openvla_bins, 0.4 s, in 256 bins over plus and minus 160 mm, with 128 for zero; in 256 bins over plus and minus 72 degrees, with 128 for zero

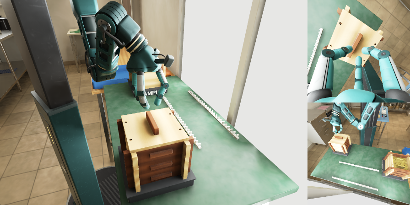R -17 0 546, 9 95 29, -96 16 -24, 26, tips 0 -27 153, 16 9 152, -16 9 152. Base. Camera 562, -2 -86 -50

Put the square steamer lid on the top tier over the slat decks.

done
